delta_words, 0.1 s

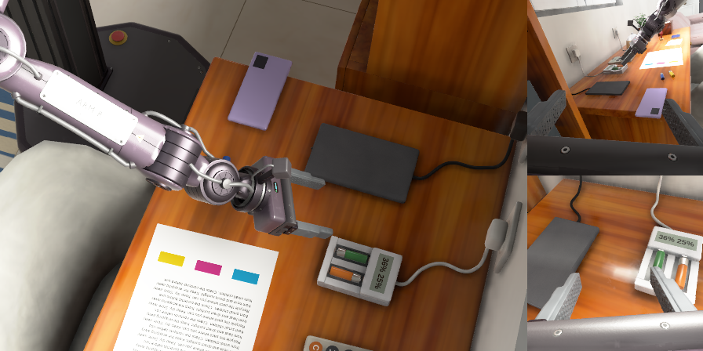R 89 1255 631, 80 60 8, 11 0 -99, 78. L 45 1143 1183, 12 7 -99, -94 33 -9, 110. Camera 1333, 0 88 48, 100 0 0

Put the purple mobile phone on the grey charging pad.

R left 14 up 1 away 33 ccw 9 open 16 L right 0 tipaway 0
